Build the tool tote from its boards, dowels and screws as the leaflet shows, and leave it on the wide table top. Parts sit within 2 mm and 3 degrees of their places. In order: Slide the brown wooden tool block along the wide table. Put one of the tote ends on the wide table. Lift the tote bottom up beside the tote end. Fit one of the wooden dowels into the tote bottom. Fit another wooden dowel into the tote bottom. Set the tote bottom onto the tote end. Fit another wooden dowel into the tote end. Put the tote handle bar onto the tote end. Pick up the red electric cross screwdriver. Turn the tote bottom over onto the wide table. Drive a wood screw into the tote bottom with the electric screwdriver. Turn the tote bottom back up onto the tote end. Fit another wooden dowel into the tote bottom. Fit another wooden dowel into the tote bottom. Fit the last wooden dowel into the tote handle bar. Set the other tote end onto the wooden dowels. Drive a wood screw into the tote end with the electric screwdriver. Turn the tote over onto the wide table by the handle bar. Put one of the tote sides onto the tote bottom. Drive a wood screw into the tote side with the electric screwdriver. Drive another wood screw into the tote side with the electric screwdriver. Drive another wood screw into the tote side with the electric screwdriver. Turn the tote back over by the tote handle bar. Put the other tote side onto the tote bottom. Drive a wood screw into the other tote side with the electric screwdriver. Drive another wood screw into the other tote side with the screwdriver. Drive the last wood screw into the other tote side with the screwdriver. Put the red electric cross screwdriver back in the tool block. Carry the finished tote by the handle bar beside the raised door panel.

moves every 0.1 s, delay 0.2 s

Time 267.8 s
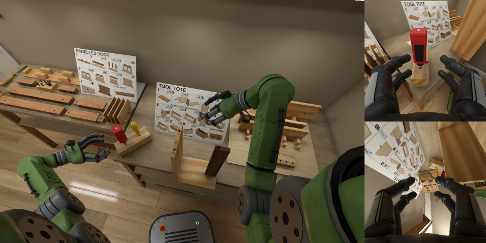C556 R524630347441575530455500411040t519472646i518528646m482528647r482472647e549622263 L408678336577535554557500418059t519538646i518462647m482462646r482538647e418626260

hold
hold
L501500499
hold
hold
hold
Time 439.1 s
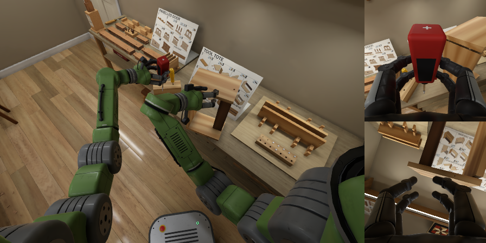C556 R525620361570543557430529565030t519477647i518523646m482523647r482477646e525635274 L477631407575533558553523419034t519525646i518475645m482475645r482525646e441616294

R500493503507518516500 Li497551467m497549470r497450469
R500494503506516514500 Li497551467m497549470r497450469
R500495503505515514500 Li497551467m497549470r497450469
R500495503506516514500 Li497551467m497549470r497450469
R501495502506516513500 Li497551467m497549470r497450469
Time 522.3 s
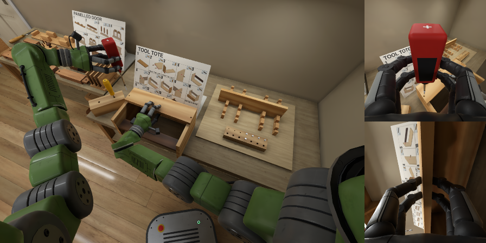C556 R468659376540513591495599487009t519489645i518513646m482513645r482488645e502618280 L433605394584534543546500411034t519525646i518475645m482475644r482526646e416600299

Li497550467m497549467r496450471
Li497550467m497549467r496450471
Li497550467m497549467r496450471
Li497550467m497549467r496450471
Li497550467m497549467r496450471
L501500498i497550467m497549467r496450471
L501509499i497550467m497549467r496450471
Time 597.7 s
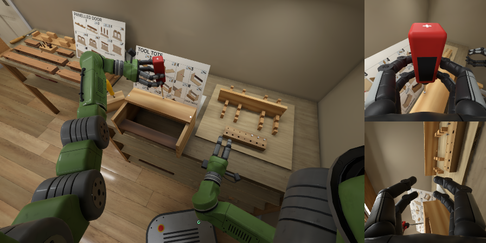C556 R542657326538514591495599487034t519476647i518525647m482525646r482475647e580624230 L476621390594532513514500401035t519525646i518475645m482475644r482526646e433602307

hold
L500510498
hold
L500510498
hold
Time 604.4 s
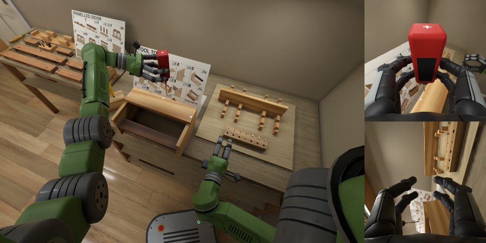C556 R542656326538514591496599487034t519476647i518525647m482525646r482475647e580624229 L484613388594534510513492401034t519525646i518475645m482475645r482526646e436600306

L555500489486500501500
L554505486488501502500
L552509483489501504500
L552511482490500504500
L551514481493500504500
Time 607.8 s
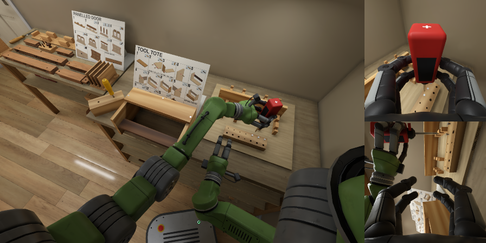C556 R541656326538514591495599487034t519476647i518525647m482525646r482475647e579624230 L587641351594533512513499401034t519525646i518475645m482475645r482526646e481620282

L498510498
L499506498
L499504498
L499503499
L499503499500500501500
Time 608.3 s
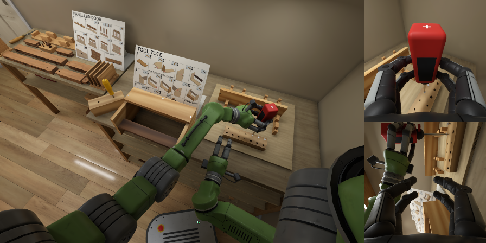C556 R541656326538514591495599487034t519476647i518525647m482525646r482475647e579624230 L587647351594533512513499401034t519525646i518475645m482475645r482526646e481622282

hold
hold
hold
hold
hold
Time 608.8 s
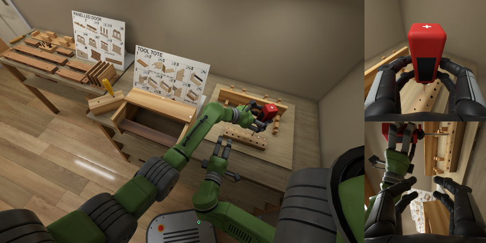C556 R541656326538514591495599487034t519476647i518525647m482525646r482475647e579624230 L587648351593533512513500401034t519525646i518474645m482475645r482526646e481622282

hold
hold
hold
hold
hold
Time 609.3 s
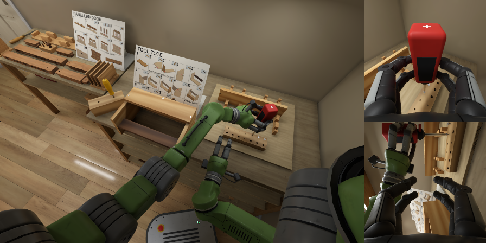C556 R541656326538514591495599487034t519476647i518525647m482525646r482475647e579624230 L587648351593533512513500401034t519525646i518474645m482475645r482526646e481622282

hold
hold
Li499550469m499550469r499450469
hold
hold
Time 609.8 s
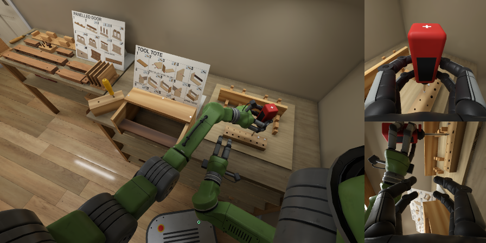C556 R541656326538514591495599487034t519476647i518525647m482525646r482475647e579624230 L587648351593533512513500401034t519525646i518474645m482475645r482526646e481622282

hold
hold
hold
hold
hold
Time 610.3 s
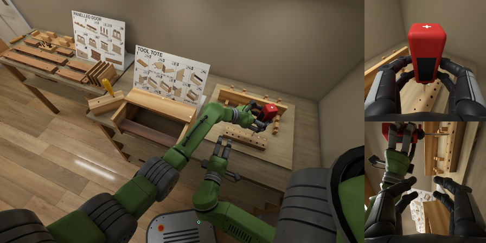C556 R541656326538514591495599487034t519476647i518525647m482525646r482475647e579624230 L587648351593533512513500401034t519525646i518475645m482475645r482526646e481622282

hold
hold
hold
hold
hold
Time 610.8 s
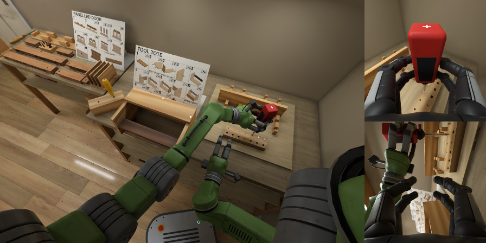C556 R541656326538514591495599487034t519476647i518525647m482525646r482475647e579624230 L587648351593533512513500401034t519525646i518475645m482475645r482526646e481622282

hold
hold
hold
hold
hold
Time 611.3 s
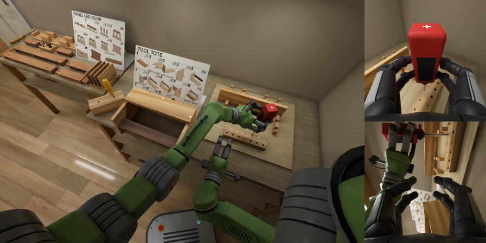C556 R541656326538514591495599487034t519476647i518525647m482525646r482475647e579624230 L587648351593533512513500401034t519525646i518475645m482475645r482526646e481622282

hold
hold
hold
hold
hold
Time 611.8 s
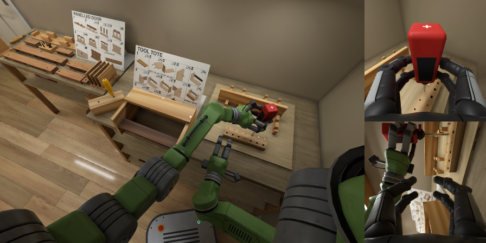C556 R541656326538514591495599487034t519476647i518525647m482525646r482475647e579624230 L587648351593533512513500401034t519525646i518475645m482475645r482526646e481622282

hold
hold
hold
hold
hold
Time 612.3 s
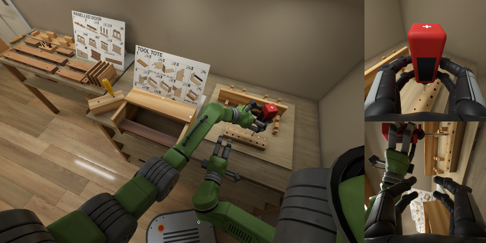C556 R541656326538514591495599487034t519476647i518525647m482525646r482475647e579624230 L587648351593533512513500401034t519525646i518475645m482475645r482526646e481622282

hold
hold
hold
hold
hold
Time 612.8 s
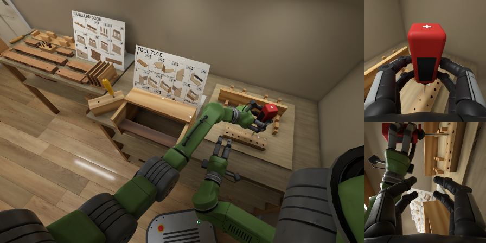C556 R541656326538514591495599487034t519476647i518525647m482525646r482475647e579624230 L587648351593533512513499401034t519525646i518475645m482475645r482526646e481622282

hold
hold
hold
hold
hold
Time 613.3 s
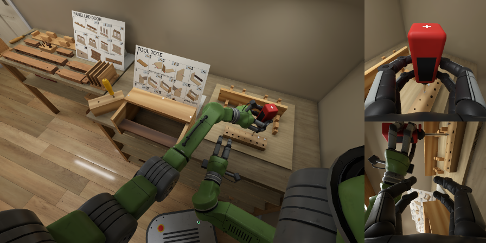C556 R541656326538514591495599487034t519476647i518525647m482525646r482475647e579624230 L587648351593533512513499401034t519525646i518475645m482475645r482526646e481622282

hold
Lt500463481i499550470m499550468r499450470
hold
hold
hold
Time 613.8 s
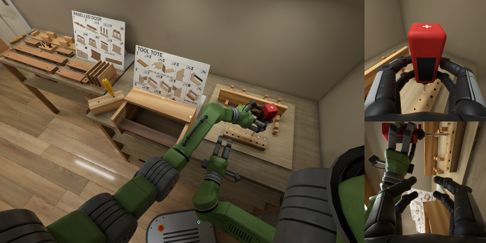C556 R541656326538514591495599487034t519476647i518525647m482525646r482475647e579624230 L587648351593533512513499401035t519525646i518475645m482475645r482526646e481622282

hold
hold
hold
hold
hold
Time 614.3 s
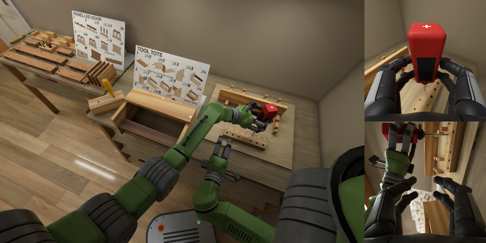C556 R541656326538514591495599487034t519476647i518525647m482525646r482475647e579624230 L587648351593534512513499401035t520525646i518474645m482475645r482526646e481622282

hold
hold
hold
hold
hold
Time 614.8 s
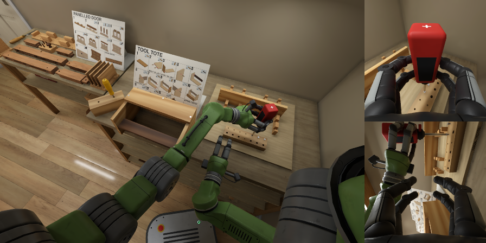C556 R541656326538514591495599487034t519476647i518525647m482525646r482475647e579624230 L587648351593534512513499401035t520525646i518474645m482475645r482526646e481622282

L499494498
L499486498
L500478499
L499476498
L496473498
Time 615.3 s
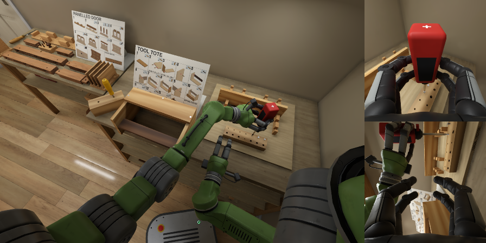C556 R541656326538514591495599487034t519476647i518525647m482525646r482475647e579624229 L587645351593534512513499401035t519525646i518475645m482475645r482526646e481622281

L492469497
Re500499499 L477469494500497500500e487508490
L462473491500494500500
L453477488500493499500
L451478488501493499500
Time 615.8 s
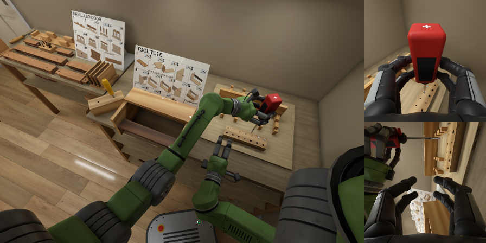C556 R541656326538514592495599487034t519476647i518525647m482525646r482475647e579624229 L580631349593534515516499401035t519525646i518475645m482475645r482526646e478621279

L451480488500493500500
L451480488500493500500
L451480488500493500500
L451481488500493500500
L451481489500493500500
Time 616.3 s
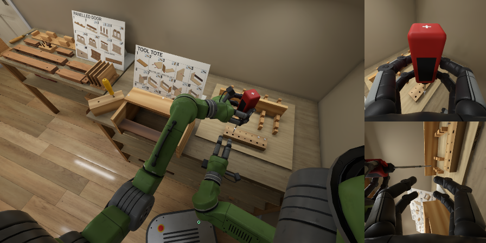C556 R541656326538514592495599487034t519476647i518525647m482525646r482475647e579624230 L554621344590534528530500405034t519525646i518475645m482475645r482526646e464628266

L451481490500493500500
L450483493500493499500
L449486497500492500500
L448488500500491500500
L448489502500490500500
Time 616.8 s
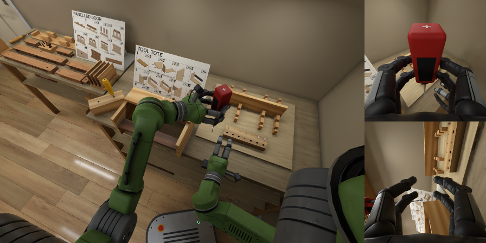C556 R542656326538514592495599487034t519476647i518525647m482525646r482475647e580624230 L528611340585533540543499410034t519525646i518475645m482475645r482526646e454630253

L449490503500490500500
L448490503500491500500
L448491503500491500500
L448491505500490500500
L450494509500490500500
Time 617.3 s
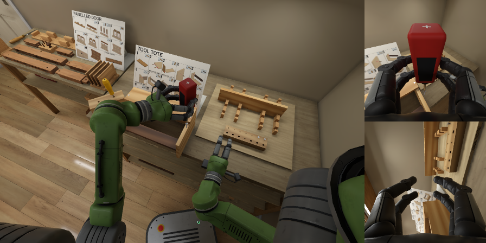C556 R542656326538514592495599487034t519476647i518525647m482525646r482475647e580624230 L501606342577533554558500418034t519525646i518475645m482475645r482526646e449629245

L450498513500490500500
L452502518500489500500
L453503522500489500500
L452505523500488501500
L452505523500488501500
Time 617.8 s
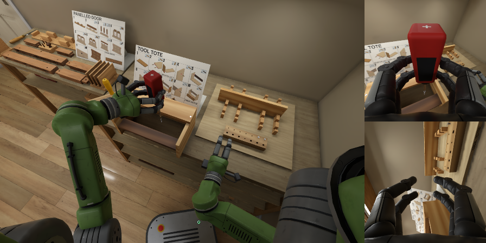C556 R542656326538514591495599487034t519476647i518525647m482525646r482475647e580624230 L475605349566533567572499430034t519525646i518475645m482475645r482526646e447628245

L453505523500489500500
L456504521500490500500
L472503513501493500500
L489501504t499463481m500550467
hold
